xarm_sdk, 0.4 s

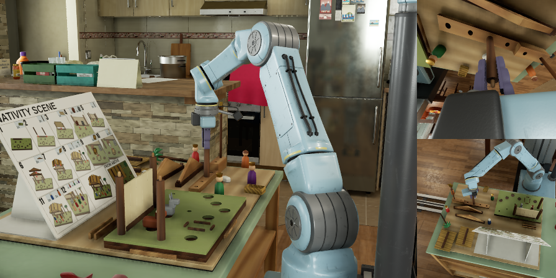R 423 -420 126, 0 1 -100, 50 -87 -1, 16. Base. Camera 4 922 446, 29 -93 -21, -96 -30 0
arm.set_servo_cartesian([423.4, -419.8, 126.5, -179.6, -0.1, 29.8])
arm.set_gripper_position(186)
base.move(0.0, 0.0, 0.0)

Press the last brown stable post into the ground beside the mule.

arm.set_servo_cartesian([421.2, -409.7, 153.2, -179.7, -0.1, 29.8])
arm.set_gripper_position(0)
base.move(0.0, 0.1, 0.0)
